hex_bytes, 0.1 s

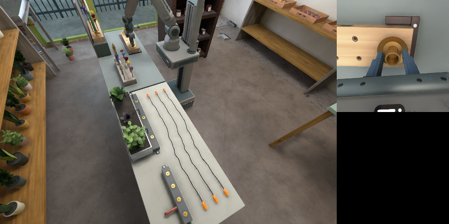R -331 796 1336, 0 100 1, 52 0 -86, 38. Base. Camera 873, 3 83 55, 100 -4 0

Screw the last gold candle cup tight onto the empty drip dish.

8017FF8007E77F151BA7B800800800
